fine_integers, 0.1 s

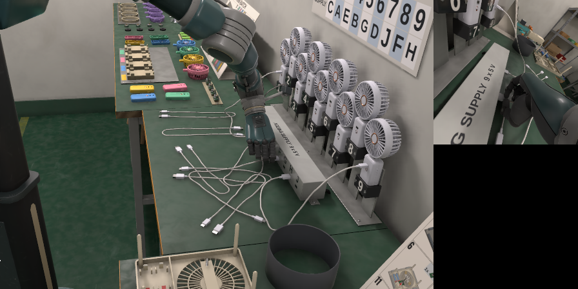R 313 -540 812, -5 -20 -98, -94 -31 11, 0, tips 17 40 106, 20 54 108, 7 44 70, -10 41 62, -21 40 56. Base. Camera -738 -602 1470, 85 17 -51, 22 -97 4
31310,-53993,81187,23943,-17186,1092,0,1679,4013,10612,2022,5441,10822,676,4383,6977,-961,4114,6191,-2141,3981,5639,0,0,0

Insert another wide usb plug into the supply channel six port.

31682,-54953,81295,23897,-17162,1196,0,1902,4899,10113,2111,4517,10312,677,4385,6882,-963,4115,6152,-2141,3982,5541,-1,2,0
